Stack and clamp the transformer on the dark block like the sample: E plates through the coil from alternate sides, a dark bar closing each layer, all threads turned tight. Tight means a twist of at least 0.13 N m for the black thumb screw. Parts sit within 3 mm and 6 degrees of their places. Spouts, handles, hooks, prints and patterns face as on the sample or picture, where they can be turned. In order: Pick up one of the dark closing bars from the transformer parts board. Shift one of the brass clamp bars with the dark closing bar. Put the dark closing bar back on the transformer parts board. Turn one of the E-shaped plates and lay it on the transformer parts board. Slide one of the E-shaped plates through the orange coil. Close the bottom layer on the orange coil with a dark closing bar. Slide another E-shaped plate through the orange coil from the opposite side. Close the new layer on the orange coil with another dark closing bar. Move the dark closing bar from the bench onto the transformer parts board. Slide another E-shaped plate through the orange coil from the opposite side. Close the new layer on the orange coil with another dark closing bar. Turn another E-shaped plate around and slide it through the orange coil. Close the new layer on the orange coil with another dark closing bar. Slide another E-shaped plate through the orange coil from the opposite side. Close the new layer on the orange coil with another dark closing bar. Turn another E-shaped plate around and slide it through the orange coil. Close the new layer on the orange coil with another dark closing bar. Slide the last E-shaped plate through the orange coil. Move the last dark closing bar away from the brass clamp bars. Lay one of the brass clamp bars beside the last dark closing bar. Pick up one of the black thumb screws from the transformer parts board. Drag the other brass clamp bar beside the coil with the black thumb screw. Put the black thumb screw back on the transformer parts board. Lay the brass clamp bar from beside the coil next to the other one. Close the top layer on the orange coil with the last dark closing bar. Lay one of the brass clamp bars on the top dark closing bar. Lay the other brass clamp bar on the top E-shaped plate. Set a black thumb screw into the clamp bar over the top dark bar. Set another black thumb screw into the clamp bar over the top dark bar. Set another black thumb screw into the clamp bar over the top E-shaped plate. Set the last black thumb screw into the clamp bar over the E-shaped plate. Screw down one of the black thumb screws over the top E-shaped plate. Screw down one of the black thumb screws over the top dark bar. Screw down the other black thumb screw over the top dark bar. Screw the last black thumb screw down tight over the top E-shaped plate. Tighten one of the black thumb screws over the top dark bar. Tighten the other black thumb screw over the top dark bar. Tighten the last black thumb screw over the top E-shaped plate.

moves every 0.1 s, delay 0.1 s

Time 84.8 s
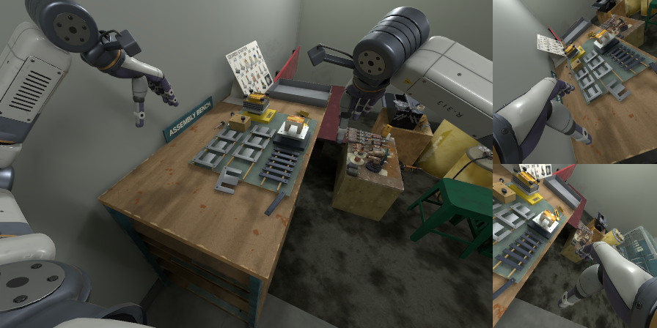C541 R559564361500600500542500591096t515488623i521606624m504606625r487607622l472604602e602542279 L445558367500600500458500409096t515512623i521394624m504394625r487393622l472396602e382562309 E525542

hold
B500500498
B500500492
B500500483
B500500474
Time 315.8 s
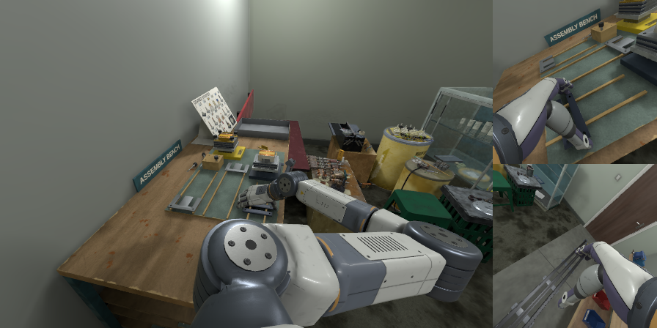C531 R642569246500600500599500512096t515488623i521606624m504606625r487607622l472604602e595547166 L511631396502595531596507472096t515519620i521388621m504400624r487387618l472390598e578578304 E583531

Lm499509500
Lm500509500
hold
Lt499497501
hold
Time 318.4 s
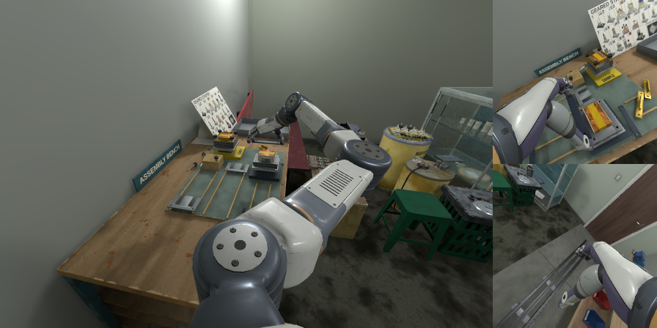C531 R642569246500600500599500512096t515488623i521606624m504606625r487607622l472604602e595547166 L521589449501595530596507473096t516521619i521388621m503402624r487387618l472390598e560557343 E583531

L507508539e457500533
L506516531e458501528
L505523524
L503529514
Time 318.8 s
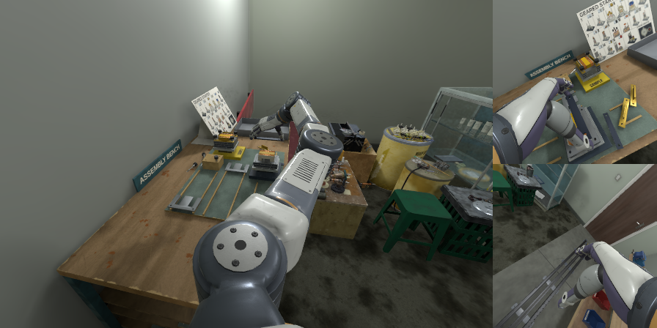C531 R642569246500600500599500512096t515488623i521606624m504606625r487607622l472604602e595547166 L524594464501595531596508473096t516521619i521388621m503402624r487387618l472390598e541557358 E583531

L502533505
L502531500
L501525499
L500516499
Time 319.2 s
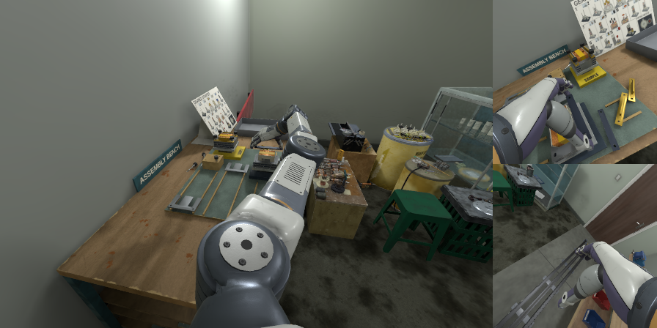C531 R642569246500600500599500512096t515488623i521606624m504606625r487607622l472604602e595547166 L524607467502595531596507473096t516521619i521388621m503402624r487387618l472390598e534563362 E583531

L500510499500500500500
L500505499
L501503499
hold
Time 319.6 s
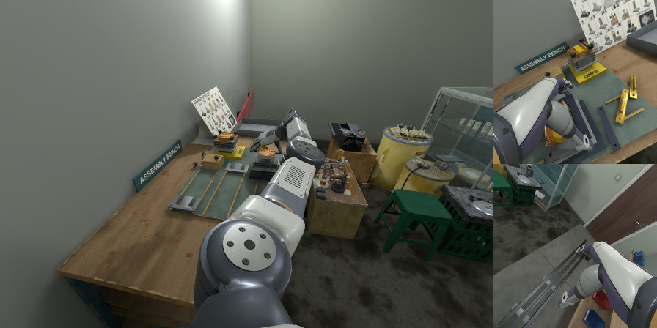C531 R642569246500600500599500512096t515488623i521606624m504606625r487607622l472604602e595547166 L524611466502595531596507473096t516521619i521388621m503402624r487387618l472390598e534566362 E583531

hold
hold
L500503499502501500500
L499506497503502500500
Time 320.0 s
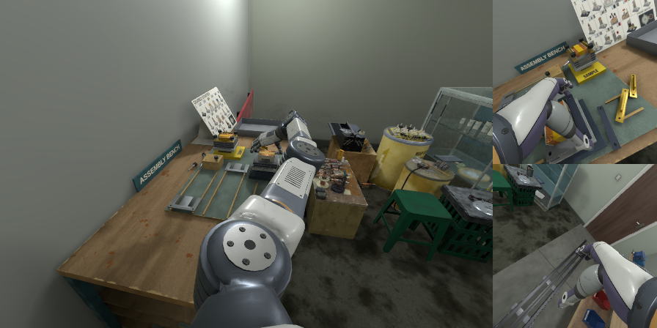C531 R642569246500600500599500512096t515488623i521606624m504606625r487607622l472604602e595547166 L524611466502595531596507473096t516521619i521388621m503402624r487387618l472390598e534566362 E583531

L500507497
L499504498
L499502498
L499501498
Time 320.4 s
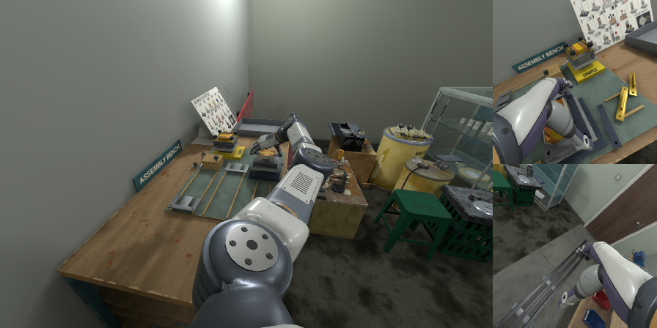C531 R642569246500600500599500512096t515488623i521606624m504606625r487607622l472604602e595547166 L524614465502594534595508471096t516521619i521388621m503402624r487387618l472390598e539570358 E583531

hold
hold
hold
hold
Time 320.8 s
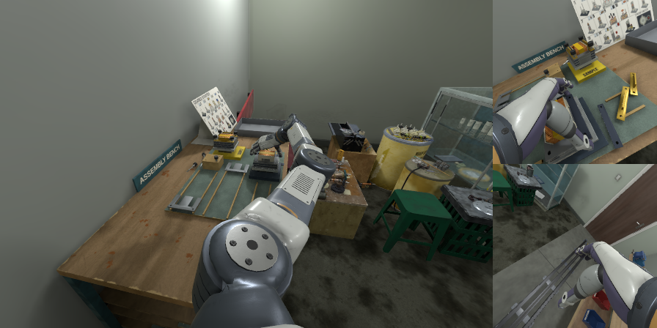C531 R642569246500600500599500512096t515488623i521606624m504606625r487607622l472604602e595547166 L524614465502594534595508471096t516521619i521388621m503402624r487387618l472390598e540570358 E583531

Lt500499500m500494500r500504503
Lt500499500m500491499
Lt500501500m500491499r500505503
Lt500501500m500492499
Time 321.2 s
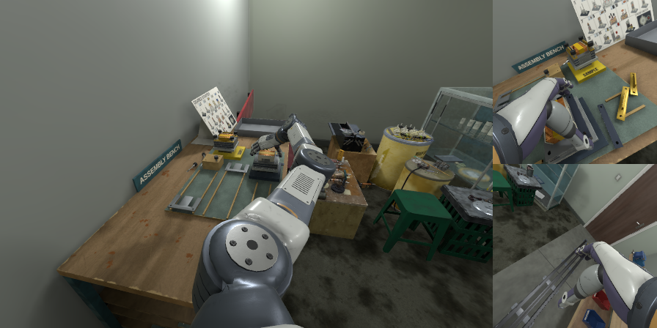C531 R642569246500600500599500512096t515488623i521606624m504606625r487607622l472604602e595547166 L524614465502594534595508471096t516520619i521388621m503396624r488391621l472390598e540570358 E583531

Lm501497500
Lm501500501
Lm501501502
hold
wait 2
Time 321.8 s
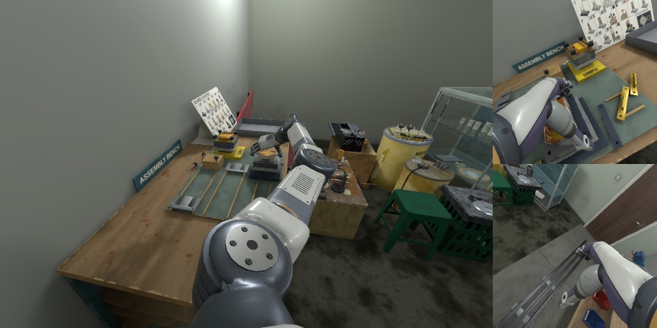C531 R642569246500600500599500512096t515488623i521606624m504606625r487607622l472604602e595547166 L524614465502594534595508471096t516521619i521388621m504392625r488393622l472390598e540570358 E583531

L502495499t499497501m500496497r500494497
L504489499
L503482499
L500477499e505486499
L492475494499501500500e513485494
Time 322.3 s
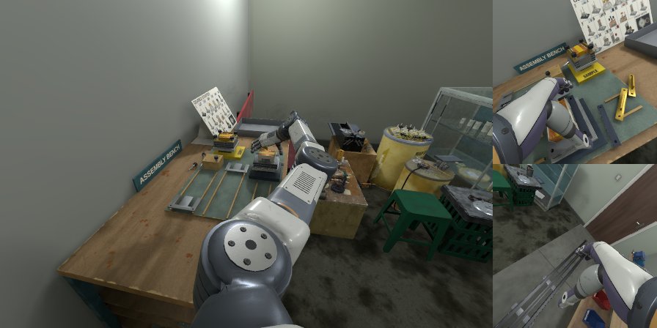C531 R642569246500600500599500512096t515488623i521606624m504606625r487607622l472604602e595547166 L525610465502594534595508471096t515518620i521388621m504388622r487387619l472390598e541568358 E583531

L483476487e521488488
L472483478498501500500e525494483
L465491472e525495482
L458496467498500501500e523496481
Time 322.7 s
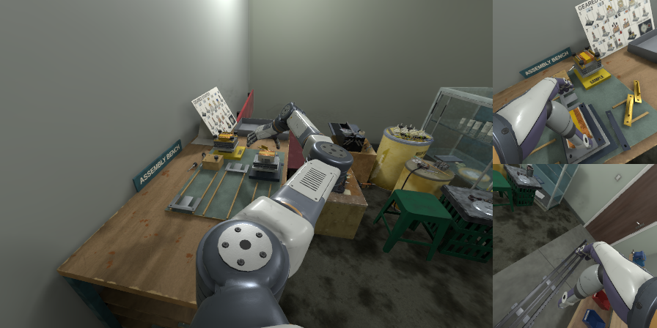C531 R642569246500600500599500512096t515488623i521606624m504606625r487607622l472604602e595547166 L519600460503595532595507470096t515518620i521388621m504388622r488387619l472390598e548563353 E583531

L457499466498500501500e518492485
L455500465498500501500
L455500465497501501500
L454499465
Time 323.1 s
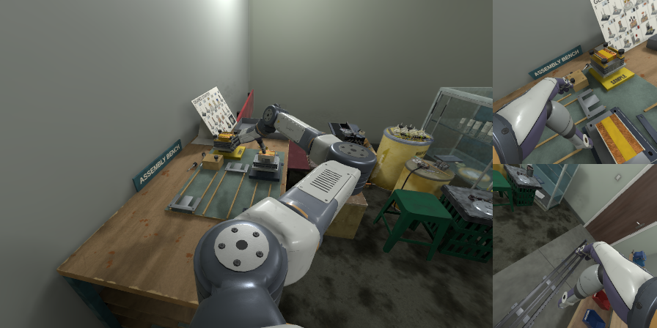C531 R642568246500600500599500512096t515488623i521606624m504606625r487607622l472604602e595547167 L501599446503595530595507469096t515518620i521388621m504388622r487387619l472390598e556559347 E583531

L455500465498500501500
L455500465497500501500e498480501
L456500466497501501500e495480504
L455500465e492481506
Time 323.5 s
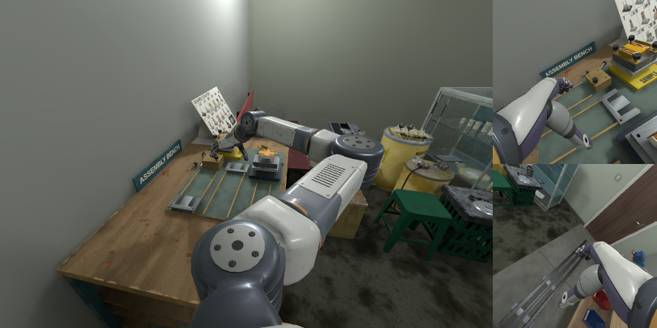C531 R642568246500600500599500512096t515488623i521606624m504606625r487607622l472604602e595547167 L482599431502596527594507468096t515518620i521388621m504388622r487387619l472390598e557553346 E583531

L455500465498501501500e489483508
L456501466497501501500e485482510
L456501466e481486513
L456506466498500501500e478491515
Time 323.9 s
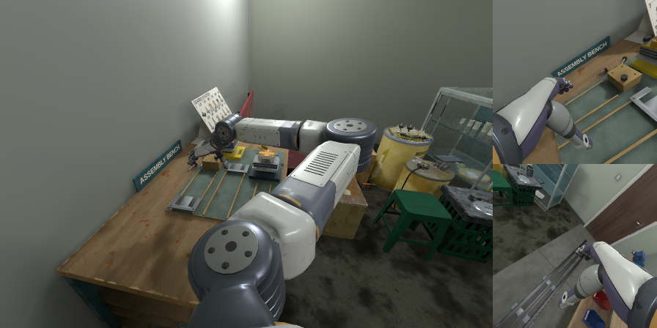C531 R642569246500600500599500512096t515488623i521606624m504606625r487607622l472604602e595547166 L463599416501597524594507466096t515518620i521388621m504388622r487387619l472390598e552545349 E583531

L458512468497500501500
L466525474497501501500
L476536481
L487540490498501501500
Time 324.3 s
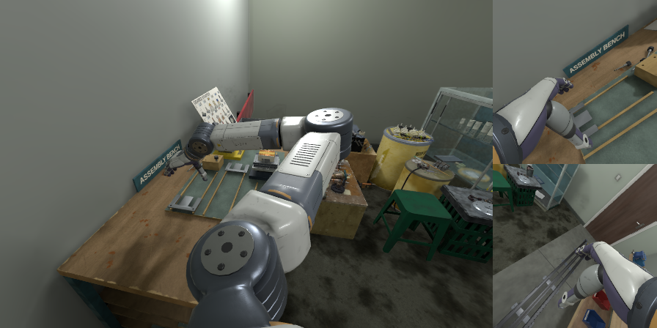C531 R642569246500600500599500512096t515488623i521606624m504606625r487607622l472604602e595547167 L446605403501598520594506465096t515518620i521388621m504388622r487387619l472390598e543544356 E583531

L496539497
L500534500
L501527500499500500500
L500518500
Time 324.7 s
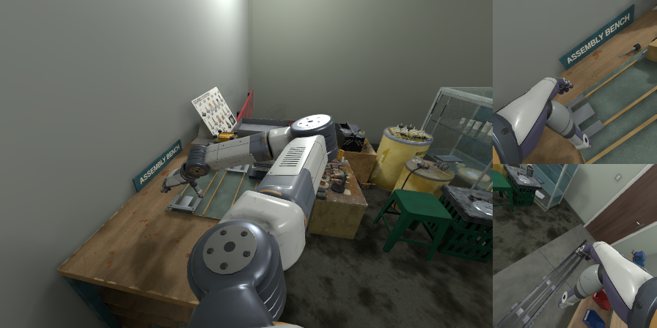C531 R642569246500600500599500512096t515488623i521606624m504606625r487607622l472604602e595547166 L443621400500598519593506464096t515518620i521388621m504388622r487387619l472390598e538549359 E583531

L500512500
L500506500
L501503500
hold
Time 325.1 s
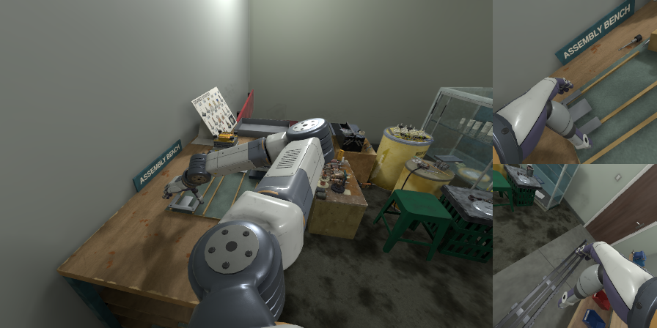C531 R642569246500600500599500512096t515488623i521606624m504606625r487607622l472604602e595547166 L443627400500598518593506464096t515518620i521388621m504388622r487387619l472390598e537551360 E583531

L500500500
hold
hold
L498504500
L496507500499501500500
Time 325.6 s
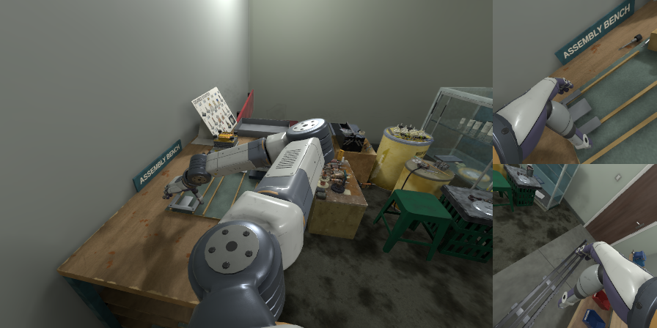C531 R642569246500600500599500512096t515488623i521606624m504606625r487607622l472604602e595547166 L443627400500598518593506464096t515518620i521388621m504388622r487387619l472390598e537551360 E583531

L497509500
L499508500
L498506501
L497503501
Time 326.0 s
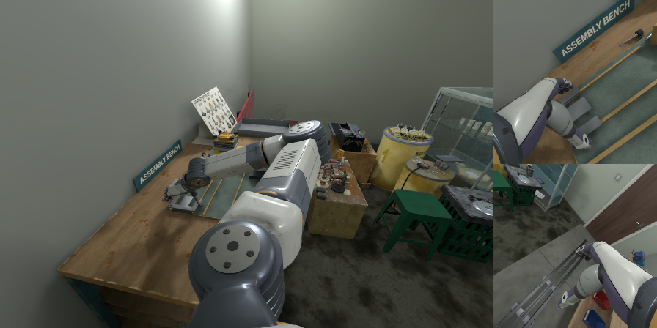C531 R642569246500600500599500512096t515488623i521606624m504606625r487607622l472604602e595547166 L442630400501599517593506463096t515518620i521388621m504388622r487387619l472390598e536553361 E583531

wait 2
L500500500
hold
Lm500505502r500506502
Lm500507501r499507502
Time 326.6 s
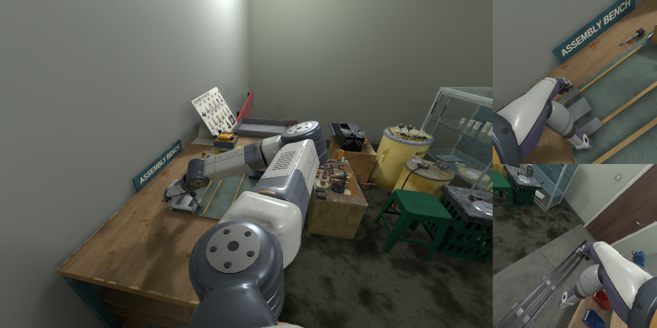C531 R642569246500600500599500512096t515488623i521606624m504606625r487607622l472604602e595547166 L441631401501599517593506463096t515518620i521388621m504388622r487387619l472390598e535553362 E583531

Lm500507501r499507502
Lm500507501r499507502
Lm500507501r500507502
Lm500507501r500507501
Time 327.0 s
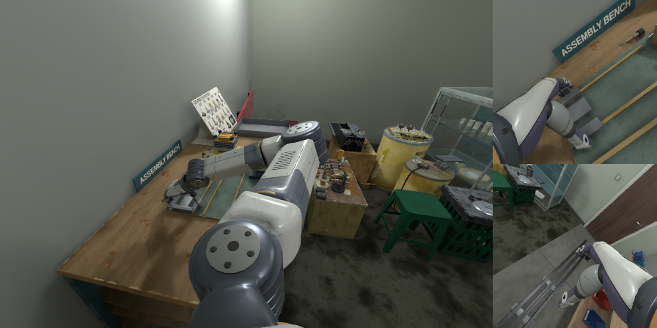C531 R642569246500600500599500512096t515488623i521606624m504606625r487607622l472604602e595547166 L441631401501599517593506463096t515518620i521388621m504396624r487396622l472390598e535553362 E583531

Lm500507501r501507501
Lm500507500r501506501
Lr501507501
Lr500507501
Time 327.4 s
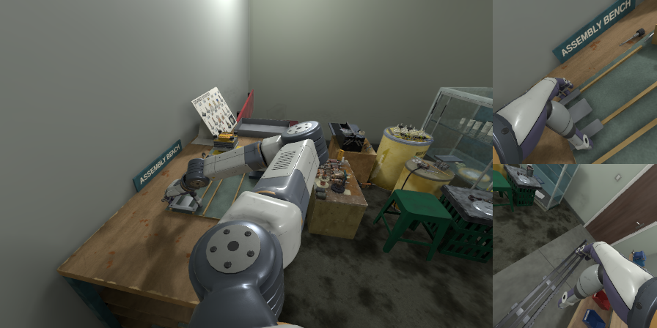C531 R642569246500600500599500512096t515488623i521606624m504606625r487607622l472604602e595547166 L441631401501599517593506463096t515520619i521388621m504401624r487403623l472390598e535553362 E583531

Lt499497501
Lm500503500r500505500
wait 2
L502494500
L506489499
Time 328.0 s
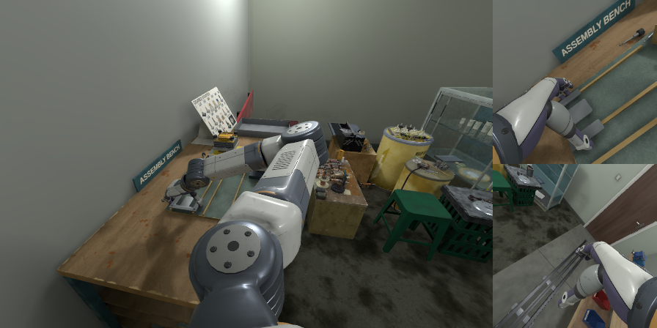C531 R642569246500600500599500512096t515488623i521606624m504606625r487607622l472604602e595547166 L441631401501599517593506463096t516521619i521388621m503401624r487405623l472390598e535553361 E583531

L516489497
L526492494
L537494492
L542496491
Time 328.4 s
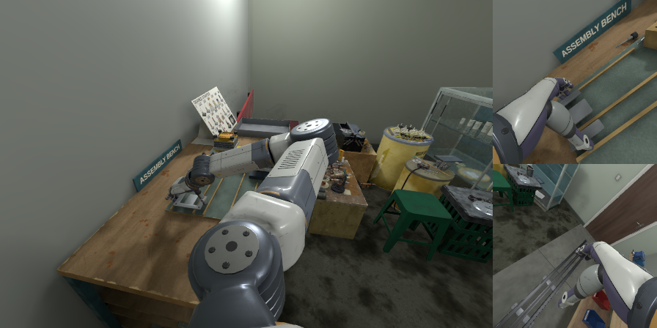C531 R642569246500600500599500512096t515488623i521606624m504606625r487607622l472604602e595547166 L447627399501599517593506463096t516521619i521388621m503401624r487405623l472390598e541550358 E583531

L543497491
L539498492
L533498493500499500500
L527500494
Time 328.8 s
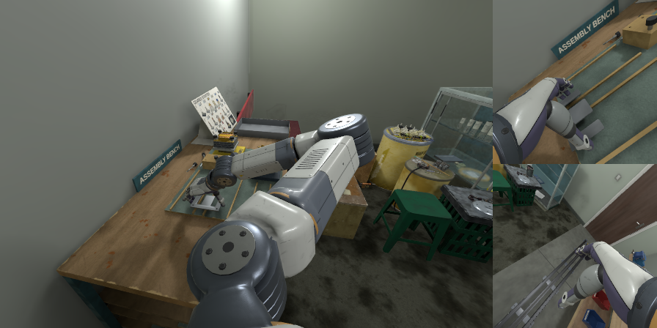C531 R642569246500600500599500512096t515488623i521606624m504606625r487607622l472604602e595547166 L464626396500599517593506463096t516521619i521388621m503401624r487405623l472390598e553544348 E583531

L517504496
L508508498
L503508500
L501507500
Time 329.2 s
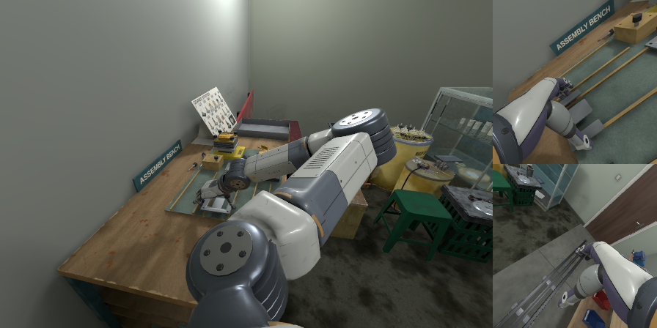C531 R642569246500600500599500512096t515488623i521606624m504606625r487607622l472604602e595547167 L472628394500598517593506464096t516521619i521388621m503401624r487405623l472390598e557541344 E583531

L500506499
L499504499
hold
L500500500
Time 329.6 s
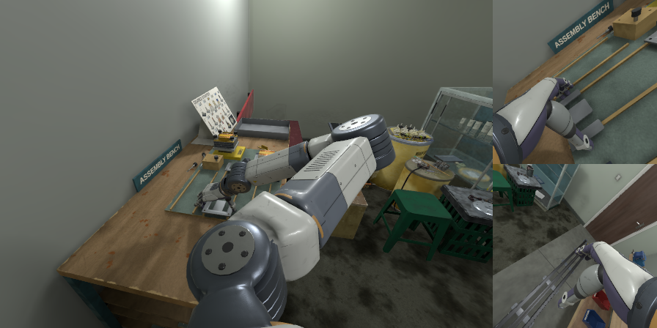C531 R642569246500600500599500512096t515488623i521606624m504606625r487607622l472604602e595547166 L473631394500598517593506464096t516521619i521388621m503401624r487405623l472390598e558544344 E583531

hold
hold
Lt500499500m500494500r500496500
Lt500499500m500493499r501495500
Lt500500501m500493499r501494499
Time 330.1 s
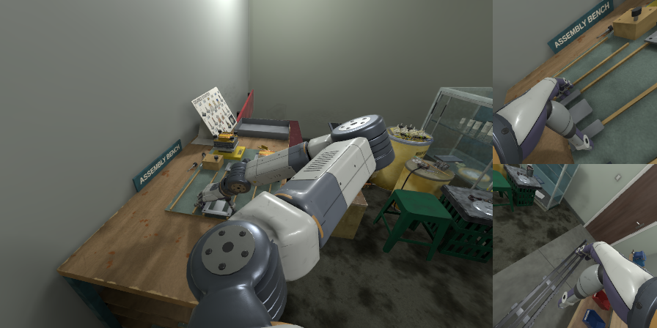C531 R642569246500600500599500512096t515488623i521606624m504606625r487607622l472604602e595547166 L473631394500598517593506464096t516521619i521388621m503400624r487404623l472390598e558544344 E583531

Lt500500501m500494499r501495499
L500501500t500500499m500497500r500497500
Lt500500499m500500501r500498500
Lm500500501r499498500
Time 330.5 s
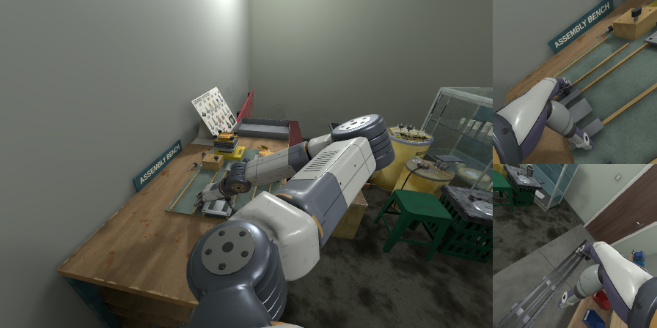C531 R642569246500600500599500512096t515488623i521606624m504606625r487607622l472604602e595547166 L473631394500598517593506464096t516521620i521388621m503392623r488397622l472390598e558544344 E583531

Lr499498500
Lm501499501r500497500
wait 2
L502496499500501500500t499498501m500496497r500494496
L503492499500502500500r500494496
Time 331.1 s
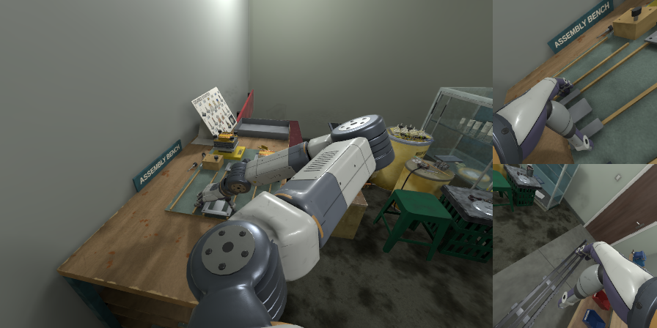C531 R642569246500600500599500512096t515488623i521606624m504606625r487607622l472604602e595547166 L473631394500599517593506464096t516521619i521388621m504391625r487393622l472390598e558544344 E583531

L503493499500506500500
L501496500500512500500t500499500
L500498500500517500500
L499499500500520500500
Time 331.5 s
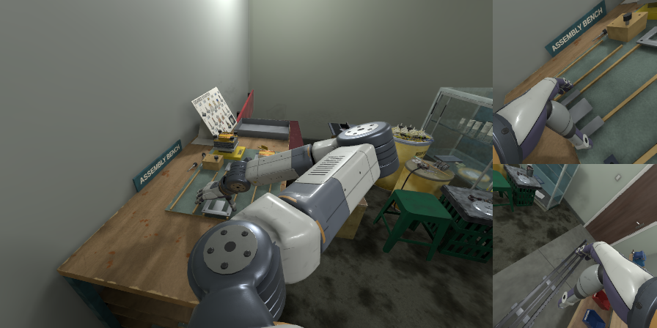C531 R642569246500600500599500512096t515488623i521606624m504606625r487607622l472604602e595547167 L474628394502599517589506456096t515518620i521388621m504388622r487388618l472390598e561548342 E583531

L499498501500524500500
L499497500500527500500
L499497500500529500500
L499498500500531499500e478521519
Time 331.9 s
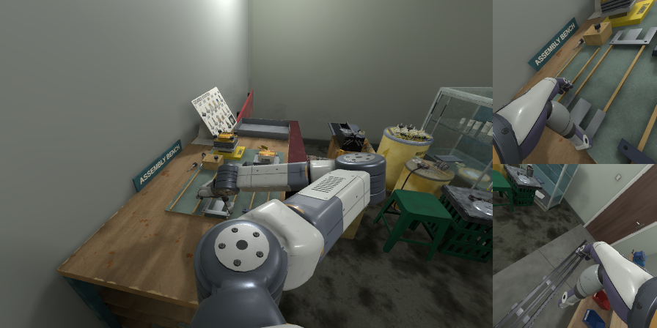C531 R642569246500600500599500512096t515488623i521606624m504606625r487607622l472604602e595547166 L474628394507599515570506428096t515518620i521388621m504388622r487387618l472390598e560564342 E583531

L499498500500534499500
L499498500500535499500
L499498499500534499500
L499498499500534499500
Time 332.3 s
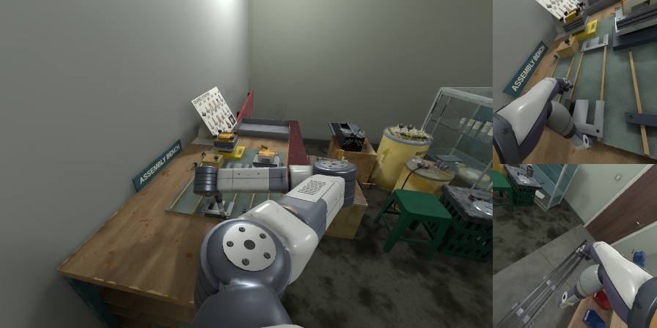C531 R642568246500600500599500512096t515488623i521606624m504606625r487607622l472604602e595547166 L474626394513599510529506404096t515518620i521388621m504388622r487387618l472390598e550572350 E583531

L499499498500534499500
L499500498500534499500e467504518
L499499498500534500500e468492518
L499499498499533500500e470479518
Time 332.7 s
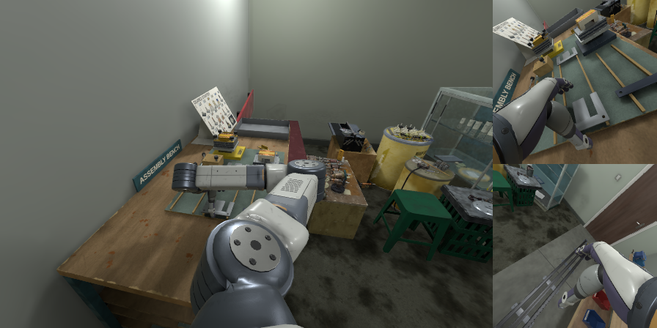C531 R642569246500600500599500512096t515488623i521606624m504606625r487607622l472604602e595547166 L473626393517599503480506402096t515518620i521388621m504388622r487387618l472390598e536576359 E583531

L500499498499533499500e470473517
L500499498500534499500e472475514
L500499499500534500500e474477511
L500499499500534500500e479479508
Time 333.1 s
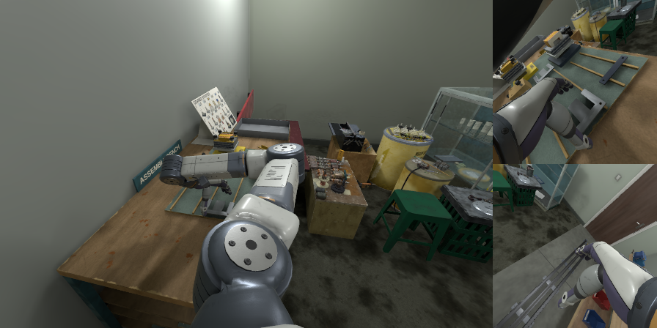C531 R642569246500600500599500512096t515488623i521606624m504606625r487607622l472604602e595547166 L473625392516599494436506423096t515518620i521388621m504388622r487387618l472390598e524567365 E583531

L500499498500534500500e479481507
L500499498500534500500e483483505
Re500500500 L500499498500533500500e486483503
L500499498500533500500e487484502
